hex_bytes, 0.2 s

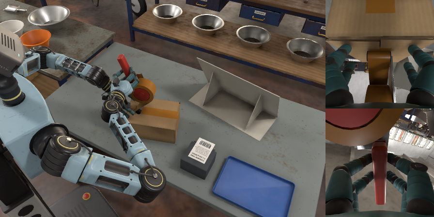R -151 735 890, 22 0 98, -93 30 21, 15, tips 18 -16 130, 19 16 130, -19 16 131, -19 -15 130. L -152 929 889, 69 70 -15, 21 0 98, 96, tips 18 56 130, 19 -56 131, -19 -56 131, -19 55 131. Base. Camera 1839, -1 73 68, 100 1 0

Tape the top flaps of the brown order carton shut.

800800800800800800FEF80080080080080080080080080080080080080080080080080080023F800800800800800800800800800800800800800800800
